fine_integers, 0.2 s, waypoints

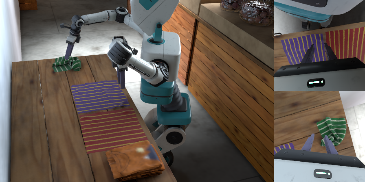R 637 -225 923, 30 -2 -95, -7 -100 0, 46. L 244 114 942, -8 -4 -100, -38 93 0, 45. Base. Camera 99 1638 1864, 3 -85 -53, -100 -7 6
63688,-22476,92307,30881,-1018,4786,4600,24358,11401,94247,5879,-30016,321,4539,0,0,0

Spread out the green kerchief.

66492,-23155,90968,30612,-2340,5273,4600,24371,11404,94242,5879,-30013,327,4539,0,1,0
